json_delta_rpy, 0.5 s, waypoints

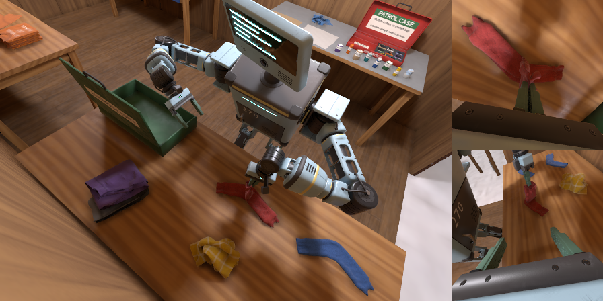R 346 -212 248, 0 77 -64, 100 -2 -3, 90. L 388 147 132, 3 -14 -99, 31 -94 14, 4. Base. Camera 846 219 941, -53 -26 -81, -57 81 11

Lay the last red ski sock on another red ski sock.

{"right": {"position": {"x": -0.1, "y": 0.1, "z": 0.2}}, "left": {"position": {"x": 17.2, "y": -55.6, "z": -58.4}, "rotation": {"roll": 4.7, "pitch": 1.3, "yaw": 3.2}, "grip": 0.00}}
